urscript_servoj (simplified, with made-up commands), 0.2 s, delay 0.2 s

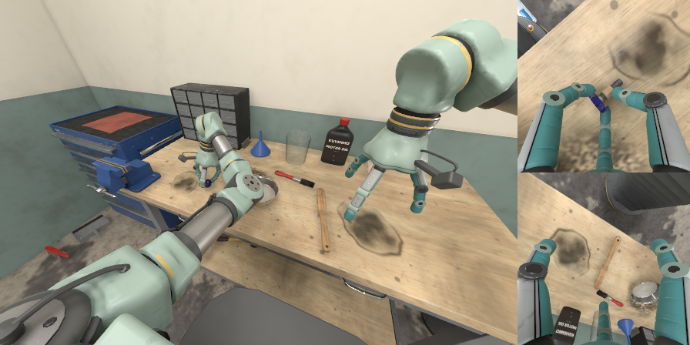R joints 111 25 -82 100 -114 129 123, 444 -85 1133, 0 0 -100, 0 100 0, 142, tips 0 -82 147, 71 41 147, -71 41 147. L joints 73 -6 57 73 -22 -140 -103, 527 447 939, -17 17 -97, 12 98 15, 34, tips 0 22 145, 24 -10 146, -24 -11 146. Torso joints 347. Camera 108 34 1396, 74 31 -60, 38 -92 0
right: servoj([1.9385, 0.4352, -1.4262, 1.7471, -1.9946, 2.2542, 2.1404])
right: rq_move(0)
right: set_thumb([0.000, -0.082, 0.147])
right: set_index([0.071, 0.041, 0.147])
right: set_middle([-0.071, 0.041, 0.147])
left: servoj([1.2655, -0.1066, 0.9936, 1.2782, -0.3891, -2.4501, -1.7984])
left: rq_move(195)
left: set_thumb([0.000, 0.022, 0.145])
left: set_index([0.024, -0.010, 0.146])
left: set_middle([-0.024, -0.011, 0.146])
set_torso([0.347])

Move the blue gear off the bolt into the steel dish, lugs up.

left: servoj([1.2718, -0.1464, 0.9936, 1.3134, -0.4032, -2.4686, -1.7881])
left: rq_move(221)
left: set_index([0.019, -0.010, 0.145])
left: set_middle([-0.019, -0.010, 0.145])
